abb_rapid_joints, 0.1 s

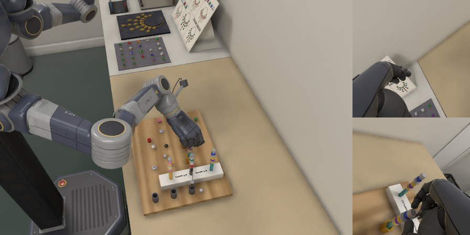R joints 30 86 -105 84 50 -88 115, 571 -213 146, 4 -2 -100, 60 -80 4, 11, tips 17 28 106, 18 66 108, 6 43 74, -10 41 65, -21 39 59. L joints 47 76 -28 93 51 -115 13, 505 339 416, 0 0 -100, -100 0 0, 96, tips 15 12 123, 21 -106 124, 4 -106 125, -13 -107 122, -28 -104 102. Torso joints 627. Base. Camera 390 -814 974, 15 65 -74, 97 -23 -1
T_ROB_R: MoveAbsJ [30.2,85.8,-105.4,84.3,49.6,-87.7,114.8], vmax, fine, tool0;
T_ROB_R: g_MoveTo 11.0;
T_ROB_R: Set_thumb [17.4,28.3,106.5];
T_ROB_R: Set_index [17.6,65.6,108.1];
T_ROB_R: Set_middle [5.9,43.0,73.8];
T_ROB_R: Set_ring [-10.2,41.2,64.8];
T_ROB_R: Set_little [-21.5,38.8,58.8];
T_ROB_L: MoveAbsJ [47.2,76.5,-27.6,93.2,51.5,-115.5,12.9], vmax, fine, tool0;
T_ROB_L: g_MoveTo 96.0;
T_ROB_L: Set_thumb [15.1,12.0,123.1];
T_ROB_L: Set_index [21.1,-105.7,124.2];
T_ROB_L: Set_middle [4.0,-106.2,125.3];
T_ROB_L: Set_ring [-12.5,-106.9,121.5];
T_ROB_L: Set_little [-28.1,-104.4,102.2];
Set_torso [626.7];
Set_base [0.0,0.0,0.0];

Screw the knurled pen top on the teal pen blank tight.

T_ROB_R: MoveAbsJ [30.0,85.7,-105.3,83.9,49.7,-87.8,114.6], vmax, fine, tool0;
T_ROB_R: g_MoveTo 11.5;
T_ROB_R: Set_thumb [17.5,28.4,106.4];
T_ROB_R: Set_index [17.5,65.4,108.1];
T_ROB_R: Set_middle [5.7,43.2,73.6];
T_ROB_R: Set_ring [-10.2,40.2,65.5];
T_ROB_R: Set_little [-20.6,38.8,59.6];
Set_base [0.1,0.1,0.0];
